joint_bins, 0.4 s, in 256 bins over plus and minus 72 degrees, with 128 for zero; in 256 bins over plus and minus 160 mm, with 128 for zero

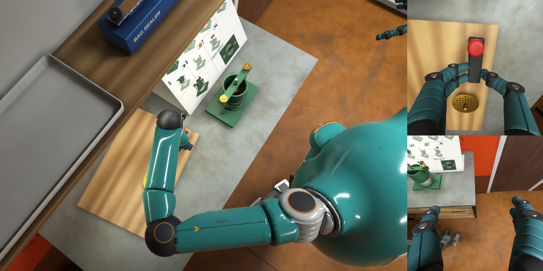R joints 4 73 68 136 104 -98 110, 320 -375 312, 66 25 -71, 35 -94 0, 126, tips 0 -75 146, 12 74 147, -12 74 147. L joints 75 87 -63 108 -87 81 -110, 444 356 67, 0 0 -100, -86 -50 0, 17, tips 0 16 145, 12 -18 146, -12 -18 146. Torso joints 455. Base. Camera 159 435 1048, 25 -17 -95, -58 -81 -1

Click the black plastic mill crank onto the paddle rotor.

128 128 128 128 128 128 128 255 128 128 128 128 128 128 128 128 128 133 130 132 133 130 132 132 5 128 128 128 128 128 128 128 128 128 128 128 128 128
